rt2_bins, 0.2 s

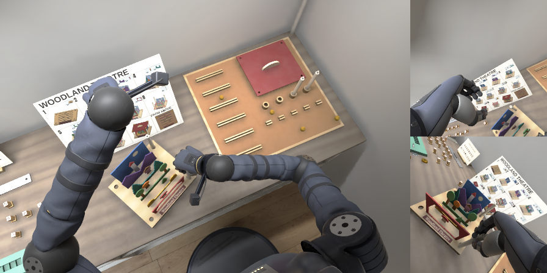R 464 -45 137, 0 0 -100, 90 44 0, 4, tips 15 36 124, 24 52 125, 5 58 126, -10 43 56, -22 42 50. L 610 25 446, 0 0 -100, -100 0 0, 30, tips 15 -24 124, 21 -69 126, 4 -69 125, -12 -70 122, -27 -72 109. Base. Camera 249 27 1083, 28 -19 -94, -56 -83 0

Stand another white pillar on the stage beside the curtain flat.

0 128 128 127 127 124 127 255 128 128 128 128 128 128 128 128 128 128 128 128 128 128 128 128 128 128 128 128 128 177 128 128 128 128 128 128 128 128 128 128 128 128 128 128 128 128 128 128
